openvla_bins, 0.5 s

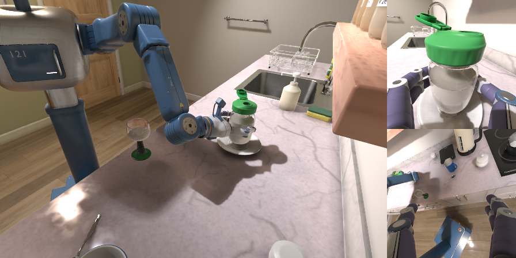R -545 -126 226, 62 71 32, -53 69 -50, 126, tips 0 -75 146, 12 74 147, -12 74 147. L 153 -19 666, 78 -9 62, 59 45 -67, 73, tips 0 47 145, 12 -43 146, -12 -43 146. Camera 425, 4 -85 -53

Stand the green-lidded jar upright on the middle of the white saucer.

128 128 128 128 128 128 255 128 128 128 128 128 128 128 128 128 129 131 131 127 134 131 118 128 128 128 128 128 128 128 128 128
